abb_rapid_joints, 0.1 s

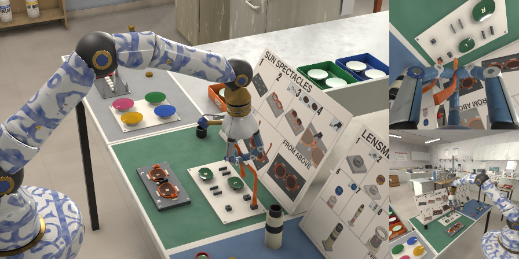R joints -8 42 -14 72 11 62 -39, 642 3 124, 8 0 -100, 84 54 7, 2, tips 0 -10 133, 9 6 133, -6 4 132. Torso joints 542. Base. Camera 96 -1145 1033, 29 79 -54, 94 -35 -1
MoveAbsJ [-8.3,42.0,-13.7,72.1,10.7,62.3,-38.7], vmax, fine, tool0;
g_MoveTo 2.1;
Set_thumb [0.0,-9.6,132.8];
Set_index [8.9,5.8,132.8];
Set_middle [-5.8,3.8,131.7];
Set_torso [541.8];
Set_base [0.0,0.0,0.0];

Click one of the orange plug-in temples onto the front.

MoveAbsJ [-12.9,31.6,-13.9,89.1,10.0,47.5,-37.2], vmax, fine, tool0;
g_MoveTo 23.5;
Set_thumb [0.0,12.8,111.1];
Set_index [-19.6,-12.0,97.3];
Set_middle [20.1,-11.1,99.8];
Set_base [0.0,0.2,0.0];
